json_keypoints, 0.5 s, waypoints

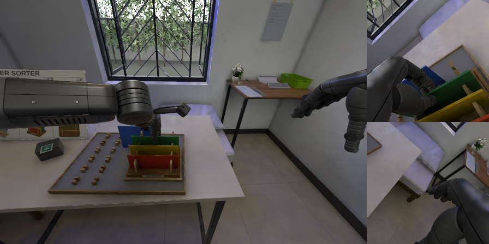R 425 -335 277, 0 0 -100, 100 0 0, 96, tips 15 -12 123, 21 106 124, 4 106 125, -13 107 122, -28 104 102. L 605 25 127, 9 -1 -100, -99 7 -9, 0, tips 14 -41 125, 23 -55 125, 6 -56 125, -10 -43 56, -22 -42 51. Base. Camera 221 -13 434, 83 -12 -54, -12 -99 3
{"right": {"points": [425.3, -335.0, 396.5, 367.1, -334.8, 276.6, 483.1, -334.9, 276.4], "thumb": [14.9, -12.0, 123.1], "index": [21.1, 105.6, 124.2], "middle": [3.9, 106.3, 125.3], "ring": [-12.5, 106.7, 121.6], "little": [-28.1, 104.3, 102.2]}, "left": {"points": [595.1, 25.9, 246.2, 595.4, 25.8, 125.8, 615.3, 24.4, 127.5], "thumb": [14.1, -40.7, 124.6], "index": [23.2, -54.9, 125.1], "middle": [6.4, -55.7, 124.9], "ring": [-9.9, -43.3, 55.7], "little": [-22.3, -41.6, 50.6]}, "base": [0.0, 0.0, 0.000]}

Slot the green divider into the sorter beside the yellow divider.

{"right": {"points": [425.7, -335.1, 396.5, 367.5, -335.0, 276.6, 483.5, -335.1, 276.5]}, "left": {"points": [595.1, 26.8, 252.8, 590.6, 26.7, 132.0, 619.9, 24.5, 134.5], "thumb": [14.4, -33.1, 124.4], "index": [23.3, -61.5, 125.5], "middle": [6.4, -62.7, 125.0], "ring": [-9.9, -42.3, 57.6], "little": [-21.6, -41.1, 52.0]}, "base": [0.0, 0.3, 0.000]}
